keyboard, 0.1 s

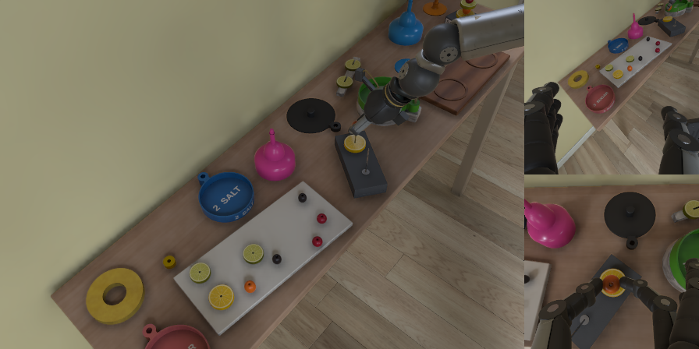R 157 840 804, -41 86 32, 62 0 78, 19, tips 0 -20 145, 23 93 137, 0 17 146, -23 93 136. L -121 694 119, -18 52 84, 95 33 0, 126, tips 0 76 145, 23 -74 147, 0 -74 147, -23 -74 147. Base. Camera 1816, -7 78 62, 100 9 0

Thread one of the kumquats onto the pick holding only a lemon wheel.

R> f11 x15
